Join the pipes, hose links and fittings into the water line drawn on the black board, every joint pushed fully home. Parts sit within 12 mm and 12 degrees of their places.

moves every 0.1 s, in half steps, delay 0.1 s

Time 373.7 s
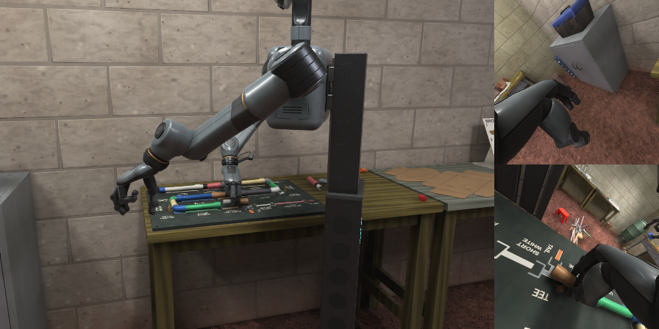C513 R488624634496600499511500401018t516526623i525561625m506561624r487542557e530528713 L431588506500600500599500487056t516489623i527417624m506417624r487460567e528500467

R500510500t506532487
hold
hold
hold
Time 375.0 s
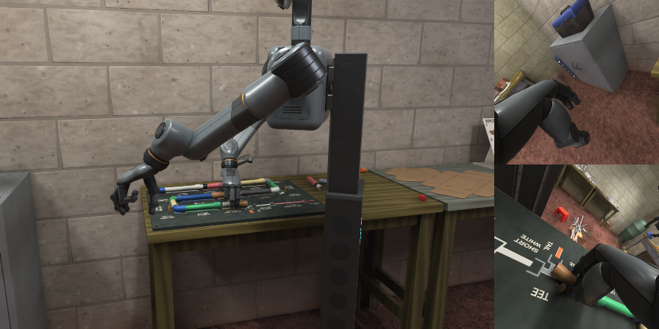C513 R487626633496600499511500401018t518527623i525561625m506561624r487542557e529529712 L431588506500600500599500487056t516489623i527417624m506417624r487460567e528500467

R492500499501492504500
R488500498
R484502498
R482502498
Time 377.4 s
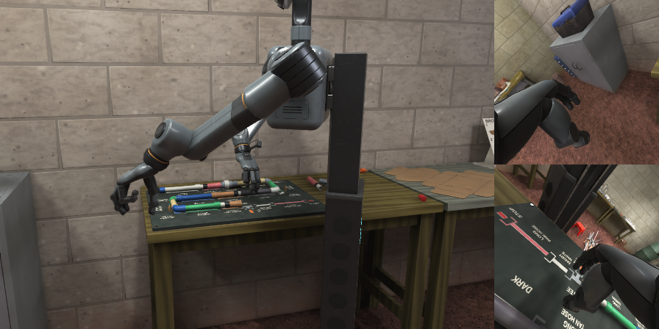C513 R505614653495600498537500407056t517510623i527583625m506583625r487540566e543513720 L431588507500600500599500487056t516489623i527417624m506417624r487460567e528500467

R584500568501480498500
R584500568501482498500
R582500567501482498500
R580500567501482498500
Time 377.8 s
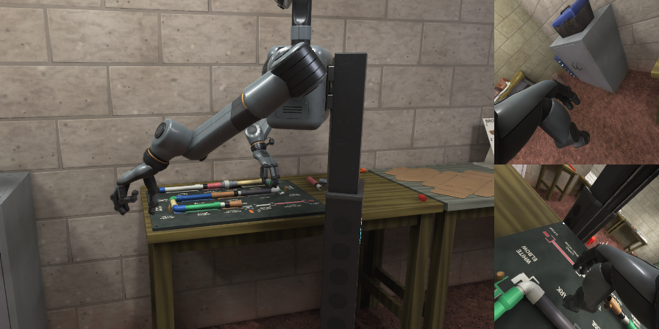C513 R524614668496600498550501413056t517510623i527583625m506583625r487540566e556503721 L431588506500600500599500487056t516489623i527417624m506417624r487460567e528500467

R582500569501482498500
R584500570501480498500
R584500568501480498500
R582500567501482498500
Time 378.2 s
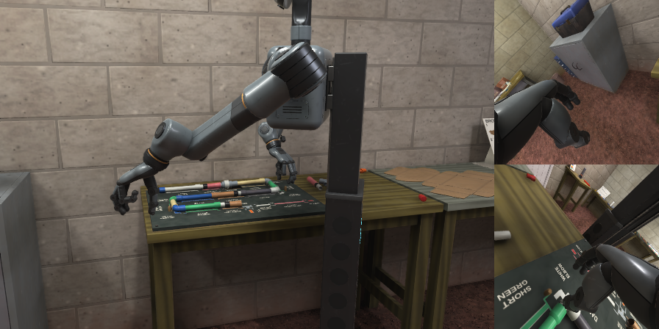C513 R542614683497600498562500422056t517510623i527583625m506583625r487540566e565494719 L431588506500600500599500487056t516489623i527417624m506417624r487460567e528500467

R582500569501482498500
R582500567501482498500
R580500567503482499500
R582500567503480499500
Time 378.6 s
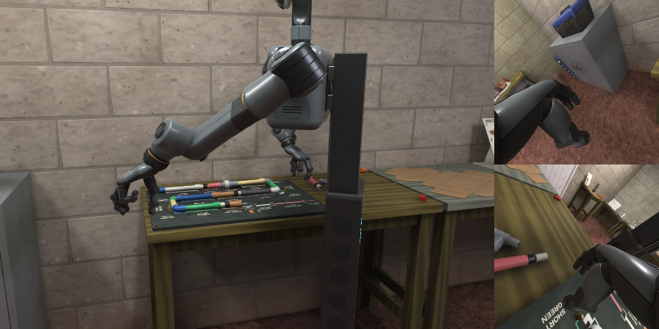C513 R561614698499600498573500431056t517510623i527583625m506583625r487540566e570487717 L431588506500600500599500487056t516489623i527417624m506417624r487460567e528500467

R582498567501480498500
R582498569501482498500
R582500567503482499500
R579500564502482501500
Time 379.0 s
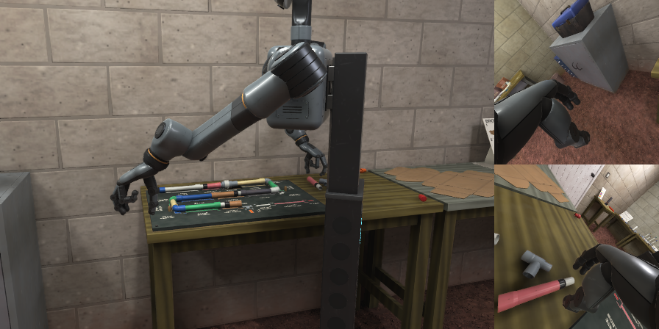C513 R579614714500600499582500443056t517510623i527583625m506583625r487540566e572483715 L431588506500600500599500487056t516489623i527417624m506417624r487460567e528500467

R572500560500484500500
R554508545501488498500
R533514527501492498500
R516512514
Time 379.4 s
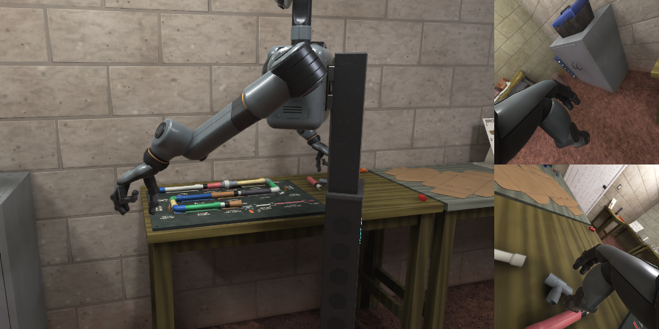C513 R593615725500600500588500452056t517510623i527583625m506583625r487540566e573483715 L431588506500600500599500487056t516489623i527417624m506417624r487460567e528500467

R508506507502498501500
hold
hold
R500500500
